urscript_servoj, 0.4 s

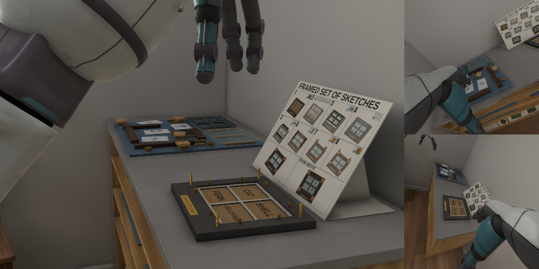R joints 139 93 -52 101 122 -107 -21, 438 -569 381, 0 0 -100, 71 71 0, 119, tips 21 -14 152, 30 130 154, 6 130 155. L joints -17 71 102 129 100 -96 21, 408 516 263, 3 -6 -100, -100 4 -4, 119, tips 21 14 152, 30 -130 154, 6 -130 154. Torso joints 280. Base. Camera 191 -1079 427, 38 89 -24, 92 -39 0
servoj([2.4266, 1.6319, -0.9009, 1.7541, 2.1251, -1.8621, -0.3696]) # right
rq_move(0) # right
set_thumb([0.021, -0.014, 0.152]) # right
set_index([0.030, 0.130, 0.154]) # right
set_middle([0.006, 0.130, 0.155]) # right
servoj([-0.3053, 1.2336, 1.7850, 2.2600, 1.7526, -1.6678, 0.3729]) # left
rq_move(0) # left
set_thumb([0.021, 0.014, 0.152]) # left
set_index([0.030, -0.130, 0.154]) # left
set_middle([0.006, -0.130, 0.154]) # left
set_torso([0.280])
set_base([0.000, 0.000, 0.0000])

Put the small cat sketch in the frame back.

servoj([-0.2029, 1.2558, 1.6741, 2.2271, 1.7410, -1.6427, 0.3598]) # left
set_base([0.000, 0.000, -0.0001])
